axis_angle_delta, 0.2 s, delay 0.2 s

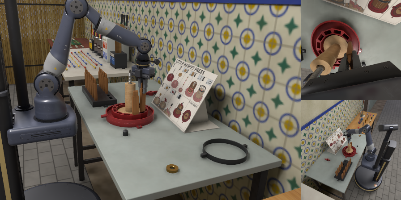R 492 -98 169, 0 0 -100, 49 -87 0, 13. Base. Camera -16 -1335 587, 38 86 -33, 92 -40 3

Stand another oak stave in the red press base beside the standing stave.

position: -0.2 0.0 -2.1; gripper: 0.7
base: 0.0 0.0 0.0
